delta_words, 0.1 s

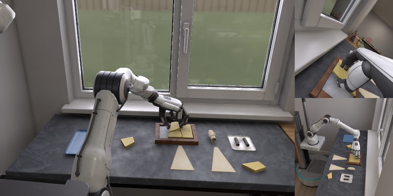R 147 646 1176, 21 98 1, 98 -21 4, 42, tips 22 34 177, 34 97 178, 9 97 178, -14 60 81, -31 58 74. Base. Camera 696, 0 39 92, 100 -1 0

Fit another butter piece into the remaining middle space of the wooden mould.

R down 5 tipaway 0 close 15t500506499i500499500m500496499r500500500l501500500 B500500500
